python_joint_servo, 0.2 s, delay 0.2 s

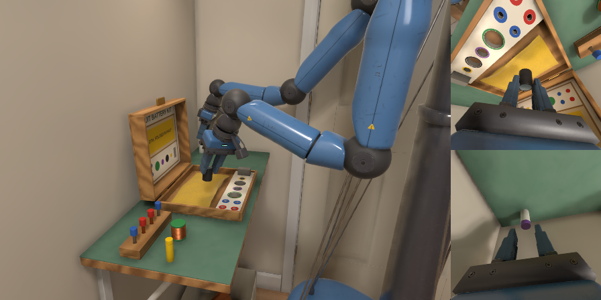R joints 9 31 65 5 -76 -15, 687 -292 82, 34 3 -94, -10 100 0, 38. L joints -10 -5 117 5 -87 -34, 479 126 110, 41 -16 -90, 67 72 17, 28. Torso joints 706. Base. Camera 174 861 430, 31 -90 -31, -94 -33 1
right.servo_j([0.157, 0.539, 1.129, 0.089, -1.331, -0.260])
right.gripper.move(0.038)
left.servo_j([-0.173, -0.089, 2.045, 0.089, -1.510, -0.598])
left.gripper.move(0.028)
torso.move(0.706)
base.move(0.000, 0.000, 0.000)

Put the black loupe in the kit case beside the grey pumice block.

right.servo_j([0.158, 0.540, 1.128, 0.089, -1.331, -0.260])
left.servo_j([-0.544, -0.145, 2.089, -0.148, -1.520, -0.048])
left.gripper.move(0.001)
